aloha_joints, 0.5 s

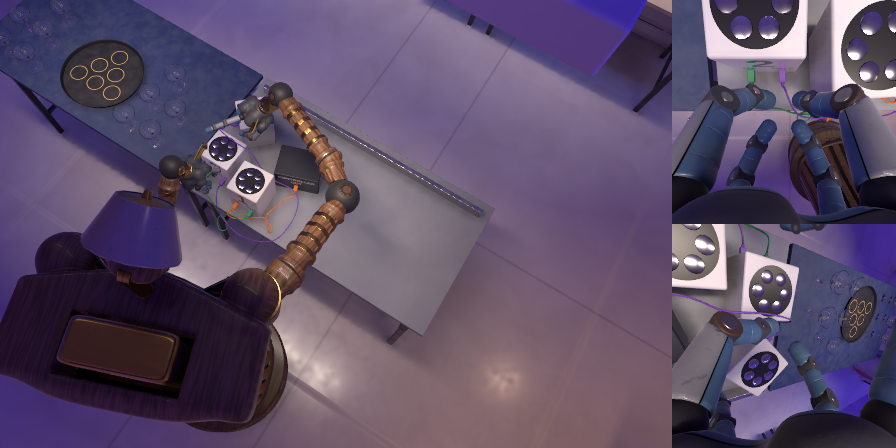R joints 29 79 -83 76 105 -72 5, 788 13 1128, -7 57 -82, 80 52 29, 24, tips 0 -22 179, 145 0 158, 0 22 179, -140 0 163. L joints -17 10 8 125 4 -112 125, 624 121 993, 37 -16 -92, 34 -89 29, 34, tips 0 27 179, 27 0 179, 0 -27 179, -27 0 179. Torso joints 445. Base. Camera -185 -446 2877, 36 2 -93, 19 -98 5
[-0.304, 0.182, 0.145, 2.180, 0.076, -1.954, 2.178, 0.17, 0.000, 0.027, 0.179, 0.027, 0.000, 0.179, 0.000, -0.027, 0.179, -0.027, 0.000, 0.179, 0.500, 1.386, -1.454, 1.326, 1.839, -1.254, 0.089, 0.12, 0.000, -0.022, 0.179, 0.145, 0.000, 0.158, 0.000, 0.022, 0.179, -0.140, 0.000, 0.163, 0.445, 0.000, 0.000, 0.000]

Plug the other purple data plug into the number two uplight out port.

done
